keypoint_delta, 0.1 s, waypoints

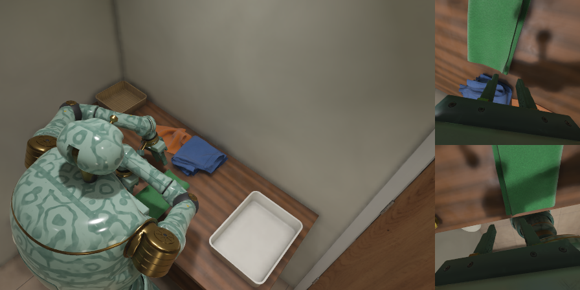R -263 1144 718, -9 99 -12, 79 0 -62, 51. L -136 1160 903, 31 95 -10, -75 31 59, 38. Base. Camera 1249, 8 75 66, 99 -10 0

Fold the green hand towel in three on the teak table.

R499500500503500500503499500 L492507506514497487506493494 B500500500
